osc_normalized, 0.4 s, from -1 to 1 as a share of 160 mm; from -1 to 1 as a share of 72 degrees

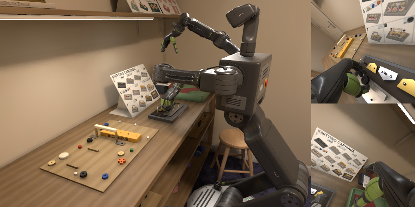R 562 -178 385, 0 0 -100, 100 0 0, 96, tips 15 -12 123, 21 106 124, 4 106 125, -13 107 122, -28 104 102. L 448 10 56, -1 0 -100, -39 -92 0, 30, tips 15 -24 125, 23 -69 126, 6 -69 125, -10 -40 66, -21 -39 59. Base. Camera -219 1031 574, 56 -74 -37, -80 -59 -1

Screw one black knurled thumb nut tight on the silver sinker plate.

[0.002, -0.004, -0.001, 0.000, 0.000, 0.000, -1.00, 0.000, 0.000, 0.000, 0.000, 0.000, 0.000, 0.000, 0.000, 0.000, 0.000, 0.000, 0.000, 0.000, 0.000, 0.000, 0.000, -0.004, -0.012, -0.006, 0.000, -0.165, 0.53, 0.001, -0.017, 0.000, 0.000, 0.011, 0.000, 0.000, 0.016, 0.002, 0.000, 0.000, 0.000, 0.000, 0.000, 0.000, 0.000, 0.000, 0.000]
